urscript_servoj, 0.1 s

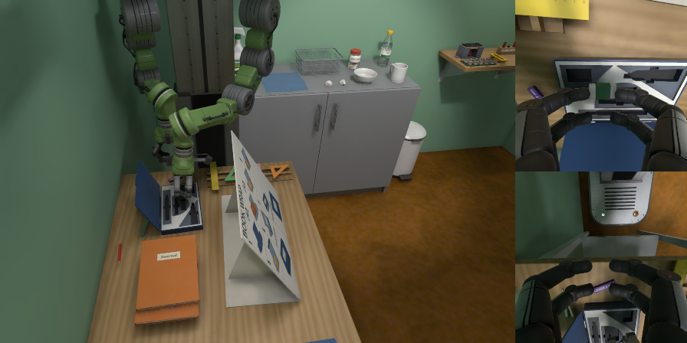R joints -14 -52 50 112 125 142 49, 271 -149 908, 0 0 -100, 0 100 0, 20, tips 18 -18 130, 18 18 131, -18 18 131, -18 -18 131. L joints -38 4 40 64 140 127 -4, 446 -116 907, 3 -13 -99, 100 3 3, 30, tips 18 24 131, 18 -22 131, -18 -20 130, -18 21 130. Torso joints 776. Base. Camera 1358 -29 1703, -77 14 -63, 16 99 2
servoj([-0.2502, -0.9125, 0.8762, 1.9533, 2.1820, 2.4698, 0.8608]) # right
rq_move(214) # right
set_thumb([0.018, -0.018, 0.130]) # right
set_index([0.018, 0.018, 0.131]) # right
set_middle([-0.018, 0.018, 0.131]) # right
set_ring([-0.018, -0.018, 0.131]) # right
servoj([-0.6638, 0.0629, 0.6979, 1.1188, 2.4419, 2.2155, -0.0713]) # left
rq_move(194) # left
set_thumb([0.018, 0.024, 0.131]) # left
set_index([0.018, -0.022, 0.131]) # left
set_middle([-0.018, -0.020, 0.130]) # left
set_ring([-0.018, 0.021, 0.130]) # left
set_torso([0.776])
set_base([0.000, 0.000, 0.0000])

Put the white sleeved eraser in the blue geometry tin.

servoj([-0.2519, -0.9111, 0.8770, 1.9510, 2.1797, 2.4703, 0.8612]) # right
set_thumb([0.018, -0.019, 0.130]) # right
servoj([-0.6912, -0.0429, 0.7350, 1.1986, 2.4198, 2.2472, -0.0716]) # left
rq_move(201) # left
set_thumb([0.018, 0.023, 0.130]) # left
set_index([0.018, -0.020, 0.131]) # left
set_base([0.000, 0.000, 0.0003])
